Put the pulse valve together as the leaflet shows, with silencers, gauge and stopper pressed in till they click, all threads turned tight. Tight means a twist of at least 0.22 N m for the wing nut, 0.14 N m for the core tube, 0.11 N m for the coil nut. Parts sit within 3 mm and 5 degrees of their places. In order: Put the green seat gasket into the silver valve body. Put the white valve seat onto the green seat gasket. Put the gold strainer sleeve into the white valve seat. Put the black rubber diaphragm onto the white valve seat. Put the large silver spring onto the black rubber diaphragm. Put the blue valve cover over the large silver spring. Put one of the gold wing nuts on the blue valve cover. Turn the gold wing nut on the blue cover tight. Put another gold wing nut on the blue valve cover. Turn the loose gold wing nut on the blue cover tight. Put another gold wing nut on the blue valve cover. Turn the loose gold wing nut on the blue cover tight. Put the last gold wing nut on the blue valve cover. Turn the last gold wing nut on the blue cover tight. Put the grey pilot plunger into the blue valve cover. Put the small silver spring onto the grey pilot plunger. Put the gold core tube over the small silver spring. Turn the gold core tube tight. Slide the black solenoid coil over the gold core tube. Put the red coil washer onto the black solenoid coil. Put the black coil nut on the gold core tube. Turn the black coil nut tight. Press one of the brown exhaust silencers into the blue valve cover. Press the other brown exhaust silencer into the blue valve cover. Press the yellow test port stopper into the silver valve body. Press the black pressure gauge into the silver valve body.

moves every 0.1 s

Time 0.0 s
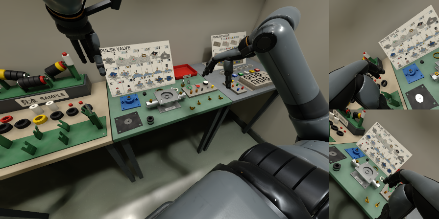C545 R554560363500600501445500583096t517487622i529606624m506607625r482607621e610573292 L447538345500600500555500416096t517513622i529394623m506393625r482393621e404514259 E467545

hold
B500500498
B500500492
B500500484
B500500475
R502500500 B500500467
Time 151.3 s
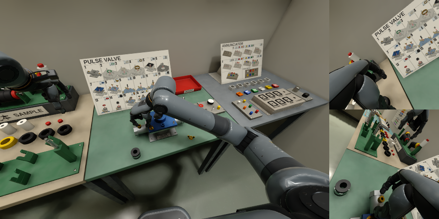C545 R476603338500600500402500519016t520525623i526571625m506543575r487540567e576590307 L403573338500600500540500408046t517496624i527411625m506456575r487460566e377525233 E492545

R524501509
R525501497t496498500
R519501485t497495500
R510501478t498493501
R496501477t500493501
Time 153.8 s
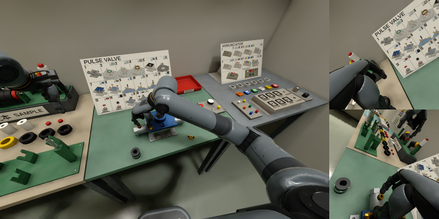C545 R477603339500600501402500519016t521525623i526571625m506543575r487540567e578589306 L403573338500600500540500408046t517496624i527411625m506456575r487460566e377525233 E492545

R526501502t495502499
R522502489t495497500
R513501480t497494501
R500501476t499493501
R488500479t501494501
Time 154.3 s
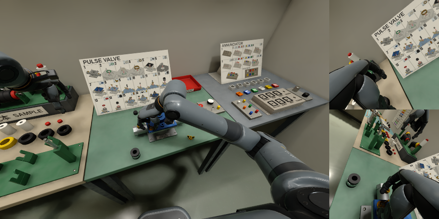C545 R482604332500600501402500519018t513523623i526571625m506543575r487540567e584591302 L403573337500600500540500408046t517496624i527411625m506456575r487460566e377525233 E492545

R479500488t502496501
R476500500t503499500
R481500512t504501500
R488500520t503504500
R501500523t502507500
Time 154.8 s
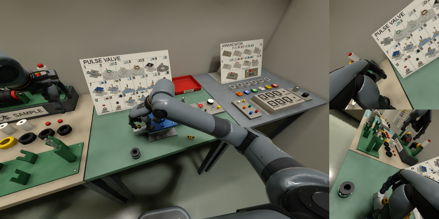C545 R474604336501600500402501519023t520517624i526571625m506543575r487540567e576590306 L403573338500600500540500408046t517496624i527411625m506456575r487460566e377525233 E492545

R513500522t498507499
R522500514t496506499
R525501503
R522502490t494497500
R515502481t496494501e514507487
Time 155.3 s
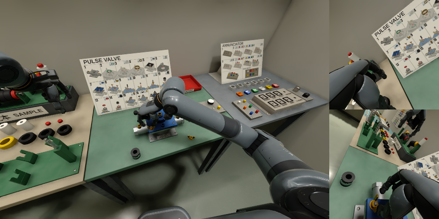C545 R483604337500600501402500519012t515528622i526571625m506543575r487540567e583590303 L403573337500600500540500408046t517496624i527411625m506456575r487460566e377525232 E492545

R502501478t498492501
R491500480t501493501
R485500487t503495501
R485500495
R490500500t504501500
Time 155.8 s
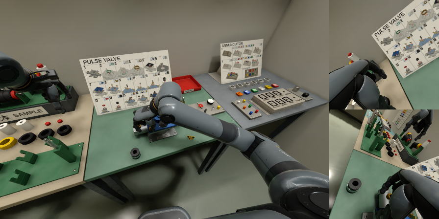C545 R479604330501600501402500519025t514515624i526571625m506543575r487540567e581592303 L403573337500600500540500408046t517496624i527411625m506456575r487460566e377525233 E492545

R495500501t504504500
R498500501t504507500
Rt504510499
Rt504511499
Rt504512499
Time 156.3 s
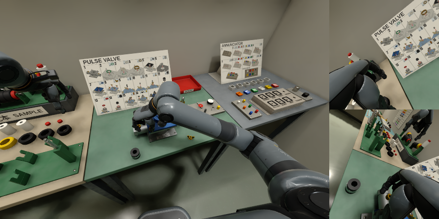C545 R478604331501600501402500519025t516516624i526571625m506543575r487540567e580592303 L403573337500600500540500408046t517496624i527411625m506456575r487460566e377525233 E492545

Rt504512499
Rt504513499
R496500501t503514498
R494500504t503514498
R492500506t503515498
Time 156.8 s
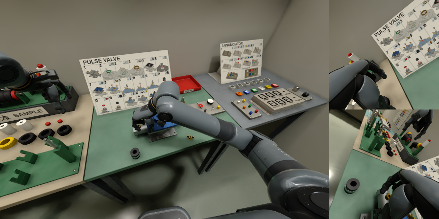C545 R477604332501600500402501519023t519517624i526571625m506543575r487540567e579592304 L403572338500600500540500408046t517496624i527411625m506456575r487460566e376525233 E492545

R491500506t501516498
R491500507t500517497
R491500507t499519497
R491501508t497522496
R492501509t496525495
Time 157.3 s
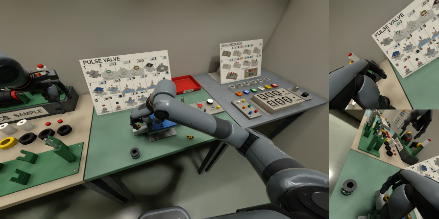C545 R475604334501600500402501519028t522512625i526571625m506543575r487540567e576591306 L403572338500600500540500408046t517496624i527411625m506456575r487460566e376525234 E492545

R493500508t495527495
Rt495529494
Rt494531494
Rt494533493
Rt493534492
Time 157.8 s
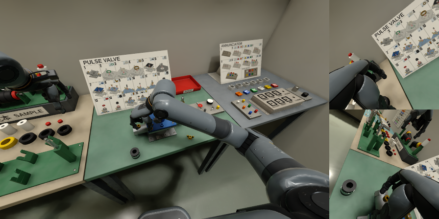C545 R475604334501600500402501520028t522513624i526571625m506543575r487540567e576591306 L403572338500600500540500408046t517496624i527411625m506456575r487460566e376525234 E492545

Rt493536491
Rt493537490
Rt492538489
Rt492539489
Rt493539488
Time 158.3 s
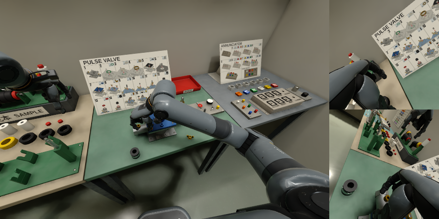C545 R475605334501600500402501520025t519516624i526571625m506543575r487540567e576591306 L403572338500600500540500408046t517496624i527411625m506456575r487460566e376525234 E492545

hold
hold
Rt494538488
hold
R490500512
R488500515
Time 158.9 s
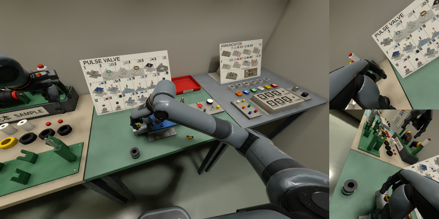C545 R475605334501600500402501520022t519518624i526571625m506543575r487540567e576591307 L403572338499600500540500408046t517496624i527411625m506456575r487460566e375525234 E492545

hold
R491499513
hold
hold
hold
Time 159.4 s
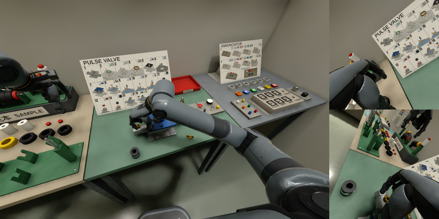C545 R474605335501600499402501520023t520517624i526571625m506543575r487540567e575591307 L403572338499600500540500408046t517496624i527411625m506456575r487460566e375525234 E492545

hold
R498500505
R504500498
R504499496t494533489
R503498496
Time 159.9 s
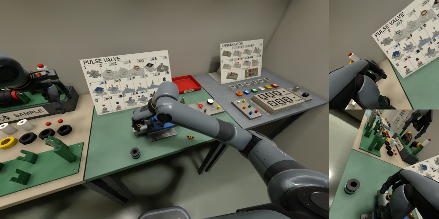C545 R477605331501600500402501520012t514529622i526571625m506543575r487540567e579592304 L403572338500600500540500408046t517496624i527411625m506456575r487460566e376525233 E492545

R500495498t499524491
R498492500t501519493
R497488501t501515494
R498485502t501511496 L499501501
R500486503t500499501
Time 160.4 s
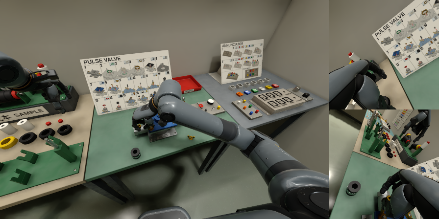C545 R479601330500600501402500519000t513547616i526571625m506543575r487540567e581591304 L403573338500600500540500408046t517496624i527411625m506456575r487460566e377525233 E492545

R501488501t502481507
R502492500t503478507
Rt503482504
L500500500
R499500500t500495500
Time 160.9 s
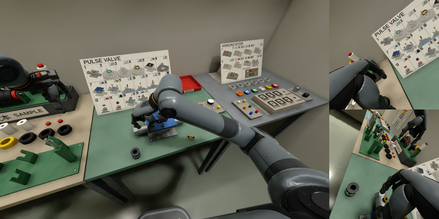C545 R479598330500600501402500519016t517524623i526571625m506543575r487540567e580589305 L403573338500600500540500408046t517496624i527411625m506456575r487460566e377525233 E492545

R500499500500499500500t500503500i500498500
R502490500500494501500i500496500 L499500499
R506483500500488501500i500496500
R516488501500485500500
R525498503500484500500t501512497i499488496m500500498r500500498
